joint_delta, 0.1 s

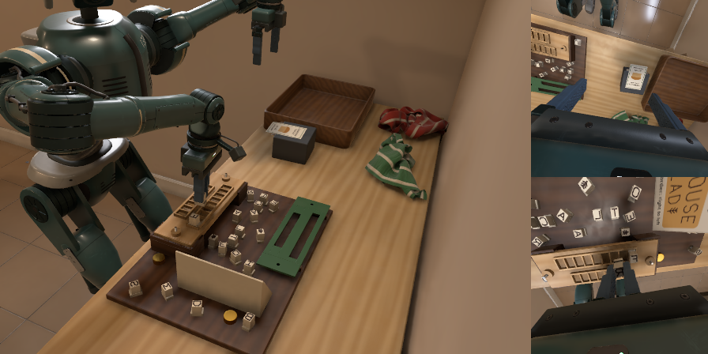R joints 108 34 -109 116 -79 79 72, 376 -118 131, -4 -7 -100, 12 -99 6, 15. L joints 122 62 -87 112 -63 112 -124, 356 278 335, 0 0 -100, 0 100 0, 110. Torso joints 360. Base. Camera 781 -811 715, -29 78 -55, 92 38 6

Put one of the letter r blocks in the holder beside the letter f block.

R493488497494497490570485
